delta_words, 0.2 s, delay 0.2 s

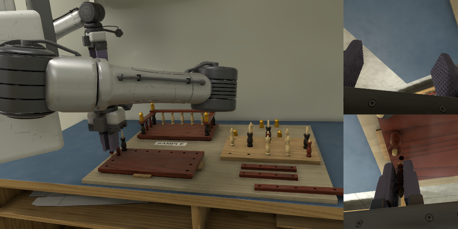R -202 303 832, 0 100 0, 96 0 -30, 11. L -285 86 1184, 0 100 0, 46 0 -89, 94. Base. Camera 379, -2 26 96, 100 8 0

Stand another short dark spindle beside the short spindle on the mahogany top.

R right 1 down 10 close 11 L right 0 B500500500
